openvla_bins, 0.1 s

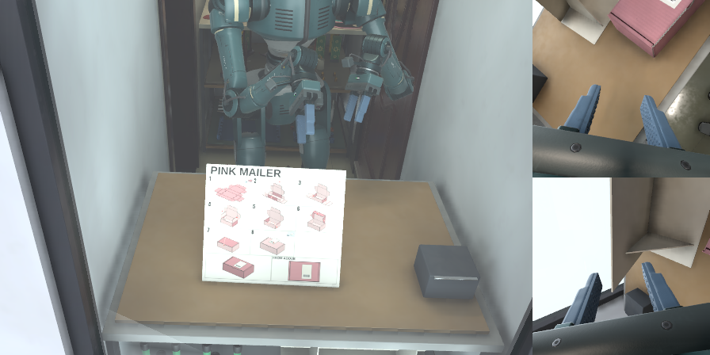R 97 -106 1329, 1 95 -32, -27 31 91, 50. L 246 -170 1529, -30 95 4, -37 -15 91, 50. Base. Camera 1769, 4 -82 -57

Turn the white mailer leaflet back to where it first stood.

done
